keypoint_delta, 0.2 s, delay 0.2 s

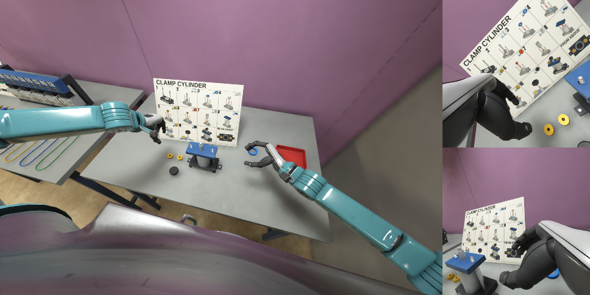R 104 479 308, -84 50 23, 15 -19 97, 46, tips 15 16 124, 21 77 125, 4 77 125. L -247 467 394, 0 100 0, -14 0 -99, 25, tips 15 -19 124, 15 -75 125, 7 -44 74. Base. Head 14 54. Camera 634, 0 81 58, 100 0 0

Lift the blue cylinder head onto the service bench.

R500500500501499504499501496t500500500i500500500m500500501 L583461483498500503502500494t500501500i500500500m499500499 B500500500
